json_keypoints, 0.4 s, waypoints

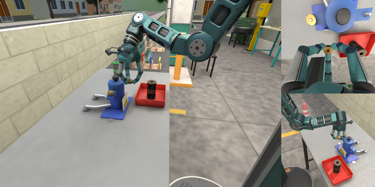R 472 87 180, 0 1 -100, -5 -100 -1, 21, tips 0 -18 152, 15 9 152, -18 10 152. Base. Camera 25 518 461, 57 -65 -49, -75 -66 1
{"arm": {"points": [471.7, 85.4, 299.7, 473.2, 107.0, 179.9, 470.9, 66.0, 179.6], "thumb": [0.0, -18.1, 151.9], "index": [15.5, 8.9, 152.0], "middle": [-17.8, 10.3, 151.8]}, "base": [0.0, 0.0, 0.000]}

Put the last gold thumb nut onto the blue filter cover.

{"arm": {"points": [555.6, 39.2, 320.1, 556.3, 52.3, 200.1, 554.6, 26.1, 200.1], "thumb": [0.0, -6.4, 146.8], "index": [-0.3, 0.1, 143.1], "middle": [-1.9, 1.3, 143.1]}, "base": [0.1, 0.0, 0.000]}
